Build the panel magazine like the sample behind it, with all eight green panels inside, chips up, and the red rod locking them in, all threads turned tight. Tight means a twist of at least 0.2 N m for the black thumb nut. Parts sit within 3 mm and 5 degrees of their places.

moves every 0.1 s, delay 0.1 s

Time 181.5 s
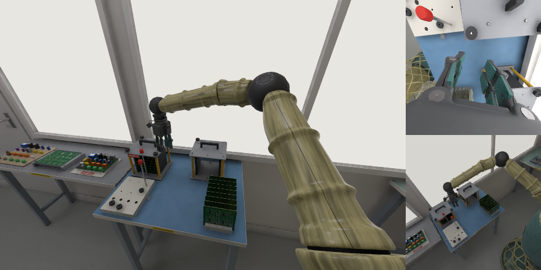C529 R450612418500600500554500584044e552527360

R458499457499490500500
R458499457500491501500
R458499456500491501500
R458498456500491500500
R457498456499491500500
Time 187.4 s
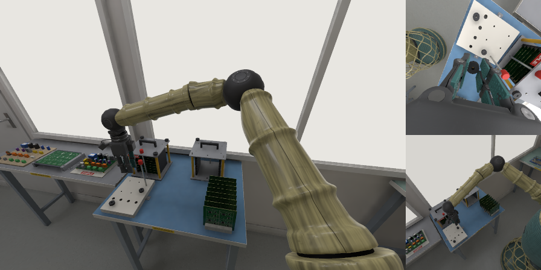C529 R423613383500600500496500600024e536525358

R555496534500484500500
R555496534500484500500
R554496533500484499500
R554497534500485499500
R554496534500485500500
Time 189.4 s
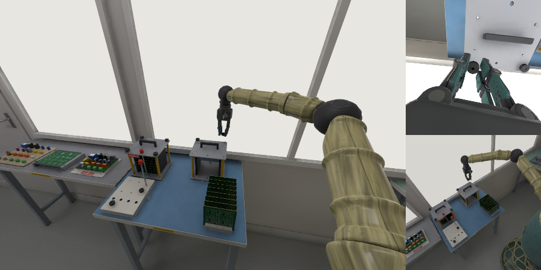C529 R539606453499600499406500535024e608546356

R500509500
hold
hold
hold
hold
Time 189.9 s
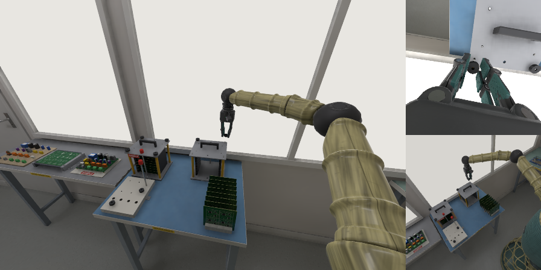C529 R541610455500600500405500532024e609548356

hold
R498499500
hold
hold
hold
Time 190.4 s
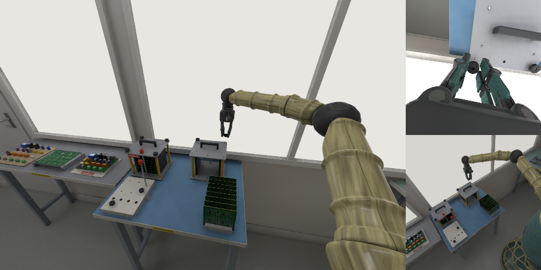C529 R541610455500600500405500532024e609548356

hold
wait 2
R499507499
R499514499
R499518500
R498516500
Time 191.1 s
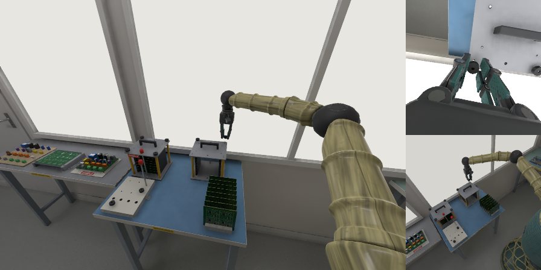C529 R541613455500600500405500532024e609549357

R498512500
R499508499
R500506499
R500505500
hold
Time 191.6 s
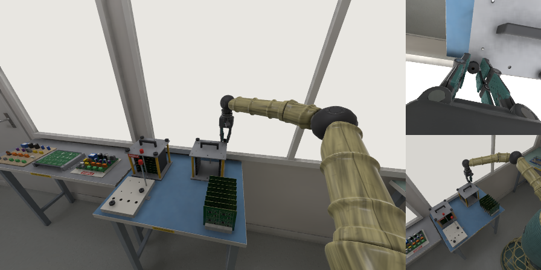C529 R541619455500600500405500532024e609551357

hold
R499499499
hold
hold
hold
R500502500
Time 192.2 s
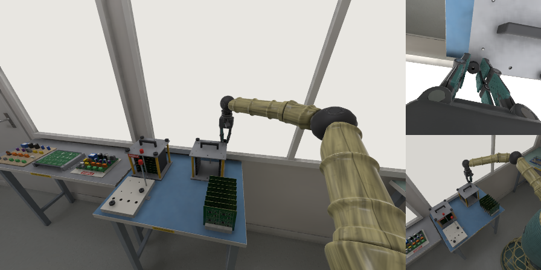C529 R541620455500600500405500532024e609552357

R500504499500503500500
R499504499500522500500
R500501499500541500500
R500501499500551500500
R500501499500553499500
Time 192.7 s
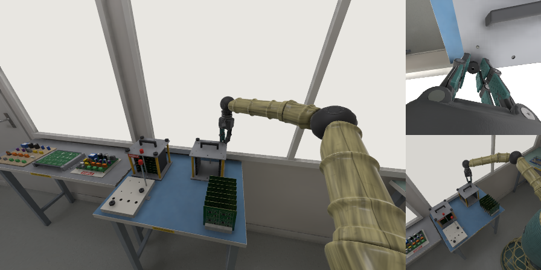C529 R541621456500600500425500566024e609551357

R500502499500554499500
R500501499500553500500
R501501498499548500500
R501501498499530499500
hold
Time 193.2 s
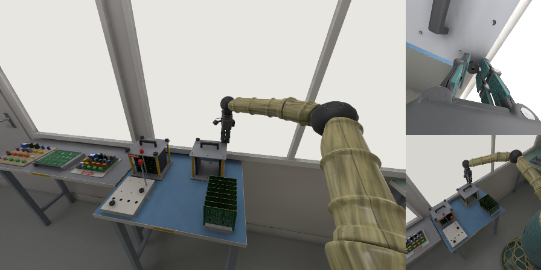C529 R541621456500600500506500600024e607547357

hold
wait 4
R501502497499500500510
R501502497499500500503
R500501499
R497497503
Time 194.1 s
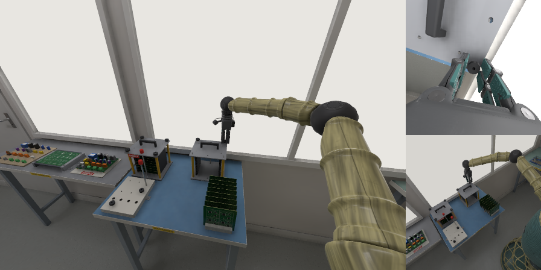C529 R541621455500600500510500600034e607547357

R488497503
R481499501
R485499499
R495499497
R509499496
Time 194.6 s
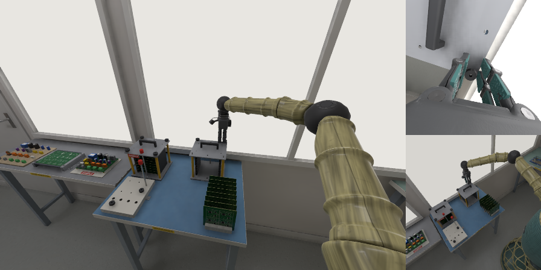C529 R535621456500600499510501600028e603547359

R520499495
R525499496
R524500496
R515499499
R504499502
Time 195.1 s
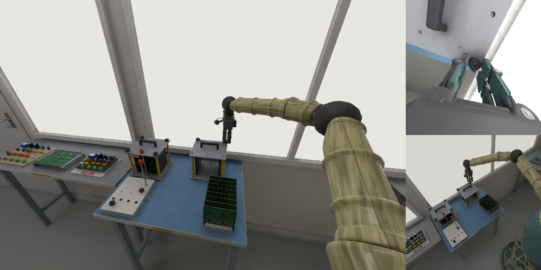C529 R544621455500600500510500600028e609547356

R492499503
R481500503
R474500503
R474500502
R483499499
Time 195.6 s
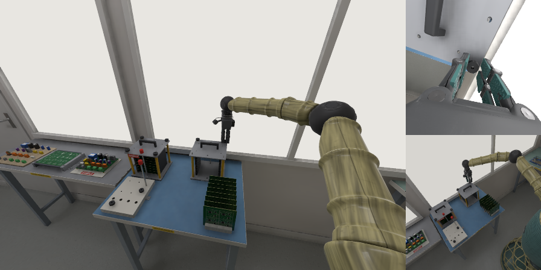C529 R539621456500600499510501600028e605547358

R494499497
R509500496
R519500496
R525499496
R524499497
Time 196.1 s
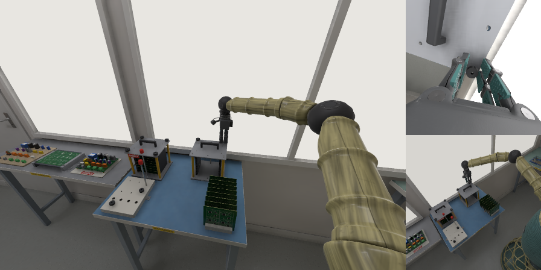C529 R539621455500600500510500600029e606547357

R516499499
R505499502
R491499503
R480500503
R474500503
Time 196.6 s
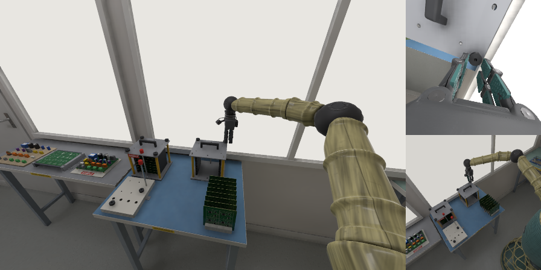C529 R545621456500600499510501600028e609547356

R474500503
R483500500
R494499497
R509499496
R519499496
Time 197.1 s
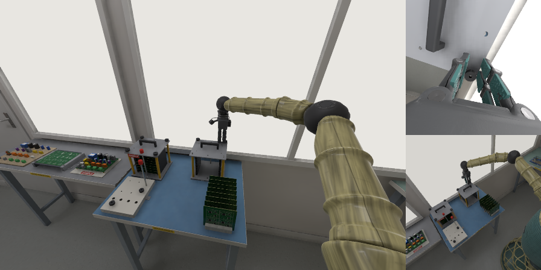C529 R536621456500600499510501600028e603547358

R524499496
R524499496
R516499500
R505499502
R490500503
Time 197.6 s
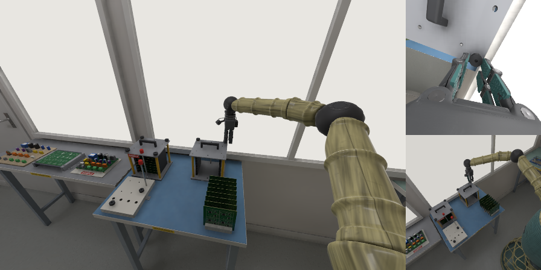C529 R546621455500600500510501600028e610547355

R479500503
R474500503
R474500503
R483499500
R494499497
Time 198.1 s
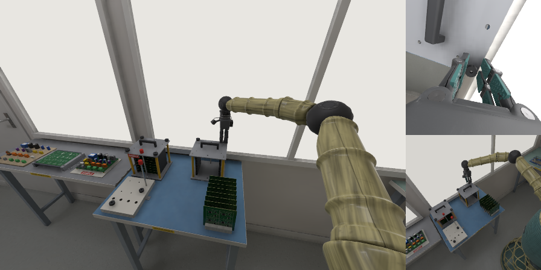C529 R537621456500600499510501600029e603547359

R508500497
R518500498
R515499499
hold
hold
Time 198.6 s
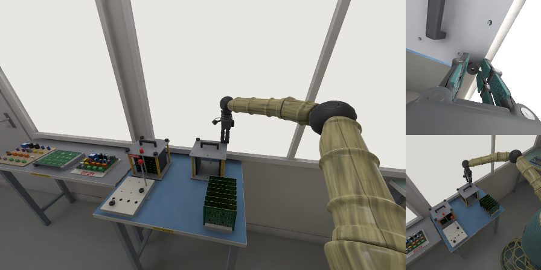C529 R540621456500600499510501600027e606547357

R499500499
hold
R502499499
hold
R498499500
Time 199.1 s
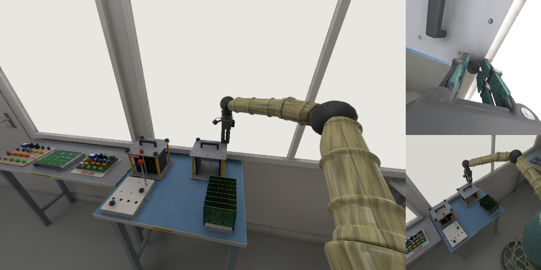C529 R541621456500600499510501600028e606547357

hold
hold
hold
R500500501
R498500502501500500500
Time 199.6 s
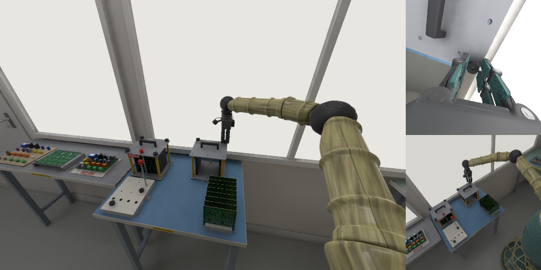C529 R541621456500600499510501600028e606547357

R489500502
R481499502
R483499500
R493499498
R509499496
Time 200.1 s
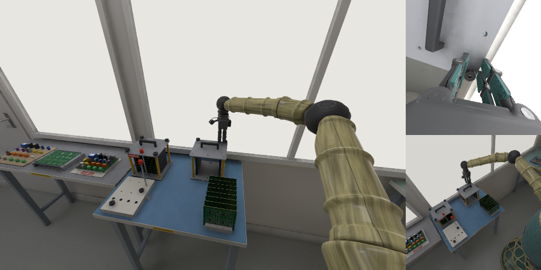C529 R535621456500600500510500600027e603547358

R520499496
R525500497
R523500497
R514499500
R503499503
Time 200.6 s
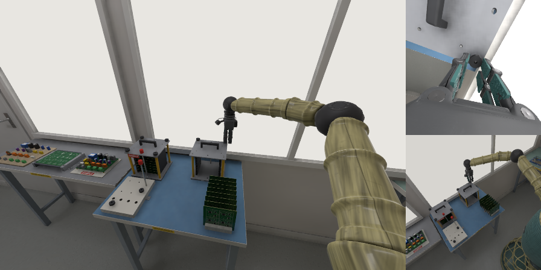C529 R545621455500600500510500600028e610547355

R489500503
R480500503
R475500503
R474500503
R482499500
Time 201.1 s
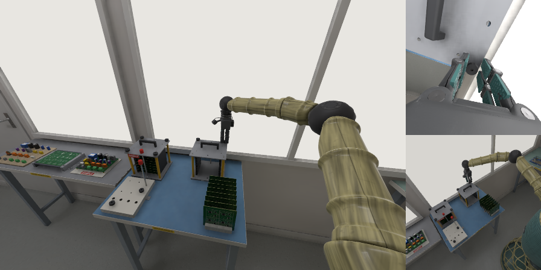C529 R538621456500600500510500600028e605547358

R493499497
R509499496
R520500496
R525499497
R524499497
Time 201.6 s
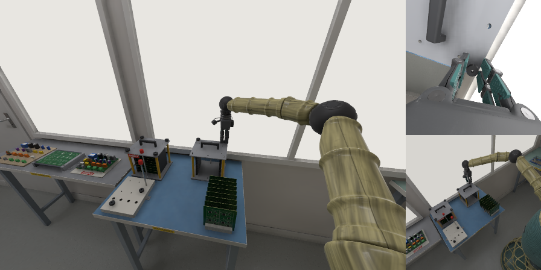C529 R540621455500600500509500600028e606547357

R515499500
R502500502
R489500503
R480500503
R476499503
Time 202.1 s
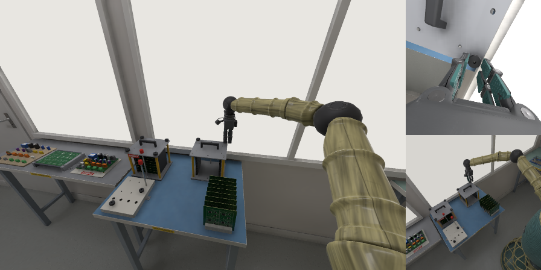C529 R543621456500600500510500600029e609547356

R475500503
R482499500
R493499497
R509499496
R520500496
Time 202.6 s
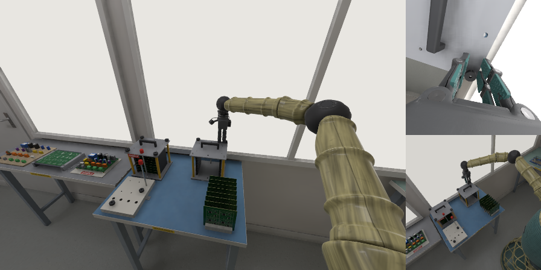C529 R536621456500600500510500600028e603546358

R525500496
R524499497
R515499500
R505499502
R491500503
